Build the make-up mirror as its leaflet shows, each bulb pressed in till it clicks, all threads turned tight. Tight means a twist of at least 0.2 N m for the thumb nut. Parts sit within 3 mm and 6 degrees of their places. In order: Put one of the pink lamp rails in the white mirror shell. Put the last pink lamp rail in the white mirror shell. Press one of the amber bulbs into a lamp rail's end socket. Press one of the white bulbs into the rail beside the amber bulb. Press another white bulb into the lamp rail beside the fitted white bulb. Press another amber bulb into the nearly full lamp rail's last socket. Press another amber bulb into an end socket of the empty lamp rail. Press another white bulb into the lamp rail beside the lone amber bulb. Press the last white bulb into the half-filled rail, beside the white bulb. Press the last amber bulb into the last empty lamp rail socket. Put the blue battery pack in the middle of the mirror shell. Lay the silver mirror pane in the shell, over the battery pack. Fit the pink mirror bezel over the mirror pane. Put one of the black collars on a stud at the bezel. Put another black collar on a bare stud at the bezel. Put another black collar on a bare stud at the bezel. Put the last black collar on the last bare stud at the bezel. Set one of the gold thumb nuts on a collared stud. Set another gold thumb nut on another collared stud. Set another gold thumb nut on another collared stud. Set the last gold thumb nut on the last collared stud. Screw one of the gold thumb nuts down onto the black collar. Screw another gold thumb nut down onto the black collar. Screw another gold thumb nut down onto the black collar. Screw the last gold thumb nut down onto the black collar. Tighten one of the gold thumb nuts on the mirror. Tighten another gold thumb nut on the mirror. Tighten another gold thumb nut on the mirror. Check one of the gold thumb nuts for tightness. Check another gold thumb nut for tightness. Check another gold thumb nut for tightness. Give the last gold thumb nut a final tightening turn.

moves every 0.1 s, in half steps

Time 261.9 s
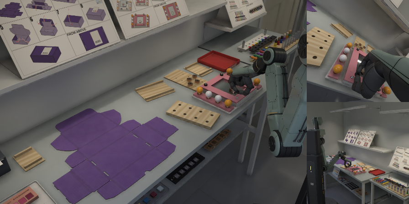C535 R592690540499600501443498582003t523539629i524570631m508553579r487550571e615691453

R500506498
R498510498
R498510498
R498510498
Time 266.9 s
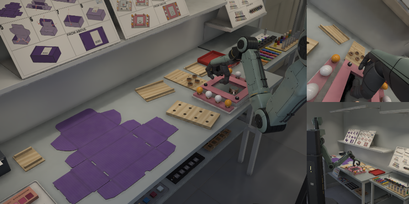C535 R571692572499600500436500577021t522528628i522584631m508552589r487548580e608684480

R446500589502494500500
R446500589504494501500
R446500587504492501500
R446502587504492501500
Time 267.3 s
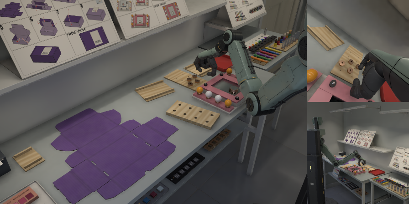C535 R559692591500600500431500573021t522528628i522584631m508552589r487548580e602675496

R449508584504494503500
R455518573502496502500
R470526549
R485528524504498501500
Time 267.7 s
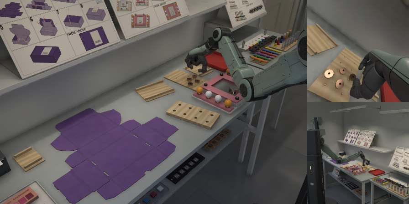C535 R550696605499600499429500571021t522528628i522584631m508552589r487548580e597665508

R497520507
hold
hold
hold
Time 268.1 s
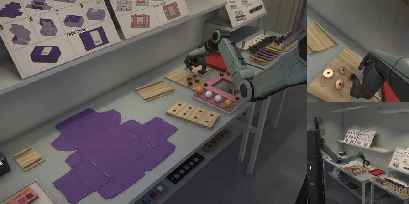C535 R550698605499600501429499570021t522528628i522584631m508552589r487548580e597665507

hold
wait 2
R498512500
R498524500
R500532498
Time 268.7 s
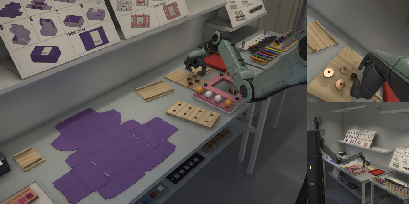C535 R550701605499600501429499570021t522528628i522584631m508552589r487548580e597666507

R500534498
R500528498
R500520500
R500510500502502500500
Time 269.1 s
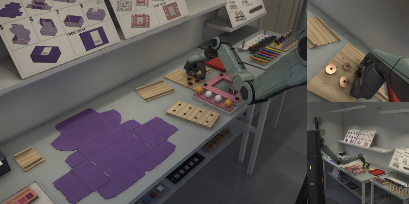C535 R550707605499600501429499570021t522528628i522584631m508552589r487548580e597667505

hold
hold
hold
Rt500503500i500497500
Rt500505500i501495500
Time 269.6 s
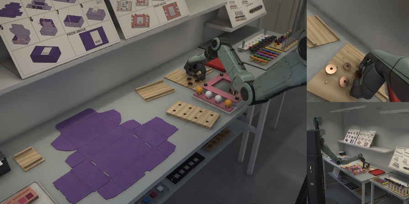C535 R550707605499600502430498571020t522529628i523584630m508552589r487548580e598667505

hold
Ri501495500
Rt500502500i500496500
R500502500i500496500
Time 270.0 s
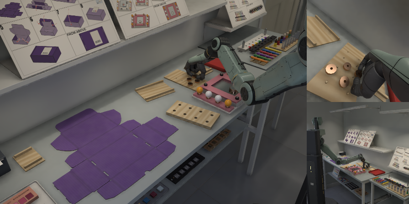C535 R550707605499600502430498571013t522533628i523578630m508552589r487548580e598667505

Rt500503500i500496500
Rt500499500i500499500
Rt500502499i500498499m500500497r500501497
Rt500503499i500497499m500499496r500500496
Rt501504499i501496499m500500496
Rm500500496r500500497
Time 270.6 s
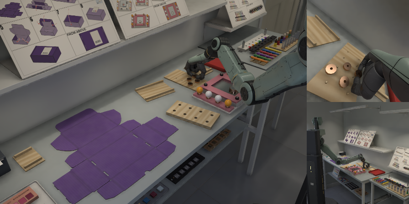C535 R550707605499600502430498571011t522534628i523577630m508552586r487548576e598667505

Rt500504499m500500496r500500497
Ri500495499m500500496r500500497
Rm500500496r500501497
Rm500500496r500501497
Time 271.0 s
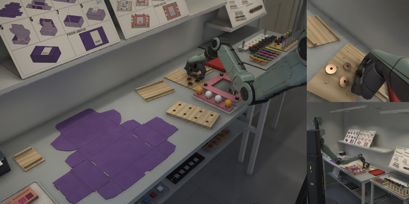C535 R550707605499600502430498571011t522535629i523576630m508552580r487549572e598667505

hold
R500496500m500501497r500501497
R500484500
R502462498
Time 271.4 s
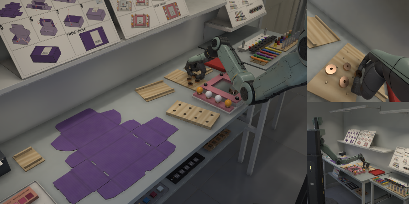C535 R550706605499600501430498571011t522535629i523576631m508553576r487550569e597667505

R509442498m500501499r500502498
R528432493
R553434488
R575450482
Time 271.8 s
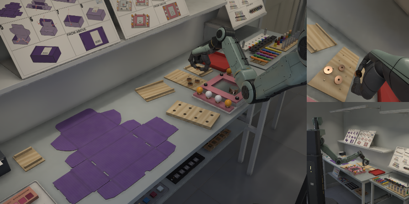C535 R556692603499600502430498571011t522535629i523576631m508554576r487552567e600667506

R590474477
R597492474
R594500475
R579500481
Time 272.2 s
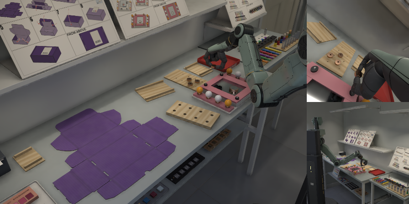C535 R576689599498600502430497571011t522535629i523576631m508554575r487552567e609671503

R556500484
R532500490
R515502497
hold
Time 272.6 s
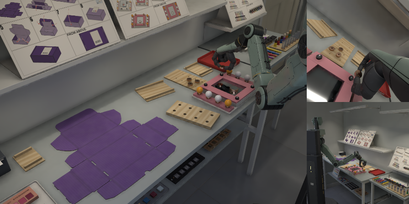C535 R584689596499600502430498571011t522535629i523576631m508554575r487552567e613672501

R500500500
hold
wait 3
R500502500
R500506498
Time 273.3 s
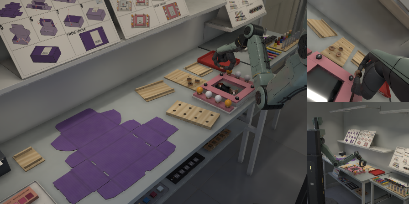C535 R584689597499600502430498571011t522535629i523576631m508554575r487552567e613672501

R499510496
R499510496
R499510496
R498510498
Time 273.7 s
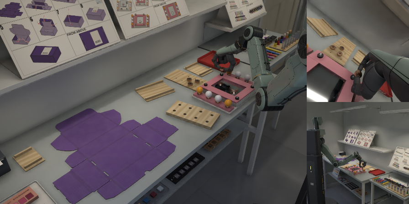C535 R584691596499600501430498571011t522535629i523576631m508554575r487552567e613673500

R498510498
R501510496
R501510496
R500508498
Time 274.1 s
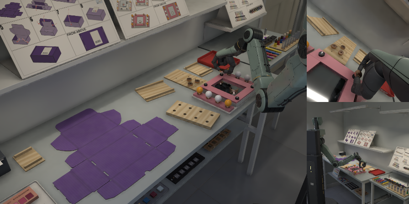C535 R584693595499600502430498571011t522535629i523576631m508554575r487552567e613674499

R498508500
R500508500
R500506500
R500506500
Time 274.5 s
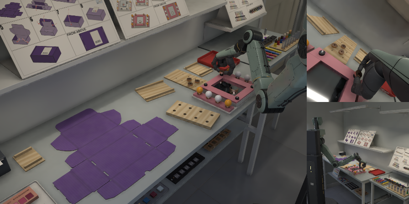C535 R584695595499600501430498571011t522535629i523576631m508554575r487552567e613674498

hold
R500502498
hold
hold
R500502500500516500500
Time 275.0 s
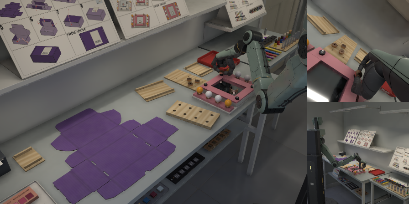C535 R584696595499600502430498571011t522535629i523576631m508554575r487552567e613674498

R500502498500532500500
R500500498500538500500
R500502498500540500500
R500502498500540500500
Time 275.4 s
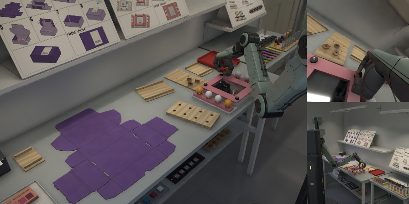C535 R584696595499600502451498587011t521535628i523576630m508554575r487552567e610677493

R500500498500538500500
R500502498500538498500
R500502498500538498500
R500500498500538500500
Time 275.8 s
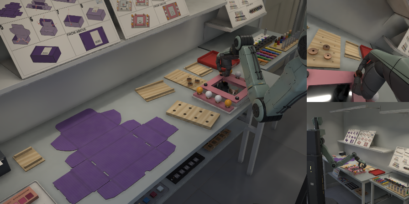C535 R584696595499600502478498598011t521535628i523576630m508554575r487552567e607679490

R500500498500536500500
R500502498500522498500
hold
hold
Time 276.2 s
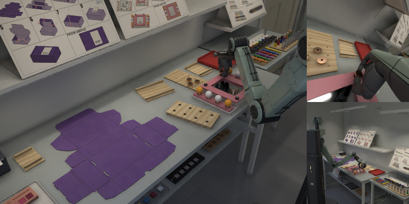C535 R584696595500600502496498600011t522535628i523576630m508554575r487552567e605679489

Rt501502499i500496498
Rt500501500i500499500
Rt500499500i500501500
R500500500
Rt500499500
Rt500498500i500501500
Rt500496500i500503500
Rt500492501i499508500m500499504r500498504
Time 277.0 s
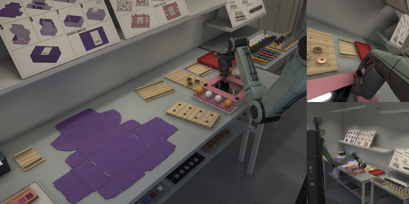C535 R584696595500600502495498600015t522532628i523579631m508554575r487552567e605679489

Rt500495500i499506500m500498508r500498506
Rt500499500m500498509r500499506
Rt501501500m500500507r500499507
Rm500500506r500499506
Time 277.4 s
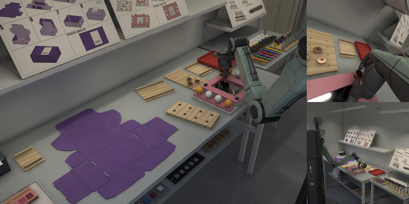C535 R584696595500600502495498600021t522528629i522585631m508552585r487550575e605679489

R500496500r500498505
R500482500
R496470499500502500500
R482470501500510500500
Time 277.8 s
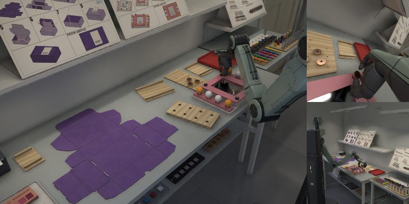C535 R584692595500600502496498600021t522528629i522585631m508552589r487548579e605678490

R463478501500520500500
R449488502500528500500
R438496502500534500500
R436500502500536500500
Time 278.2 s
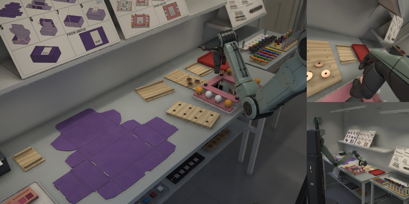C535 R574689595500600502516498599021t522528629i522585631m508552589r487548579e597676493

R436500502500536500500
R436500502500536500500
R436498502500534498500
R440500503498534498500
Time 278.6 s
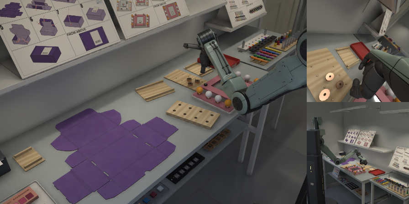C535 R560689595501600502542498591021t522528629i522585631m508552589r487548579e586670496

R445502502500536500500
R455502501500536500500
R461506501500532500500
R457516502500524500500
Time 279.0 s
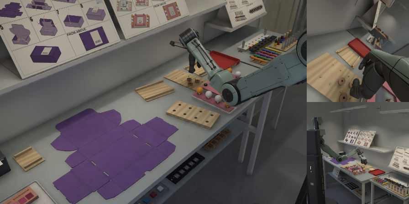C535 R549690595501600501565498576021t522528629i522585631m508552589r487548579e576663501

R453526501500518500500
R465534501
R482534501
R496522499
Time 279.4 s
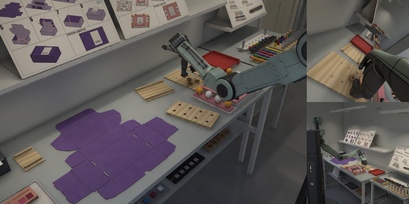C535 R542697596502600501571498571021t522528629i522585631m508552589r487548579e571659502

hold
hold
hold
hold
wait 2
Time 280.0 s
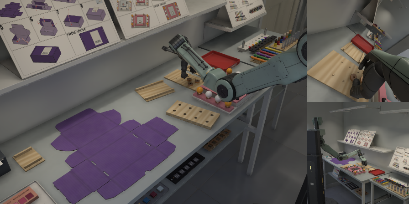C535 R542698596501600501571498571021t522528629i522585631m508552589r487548579e572659502

R500510500
R500522500
R502532498
R502534498
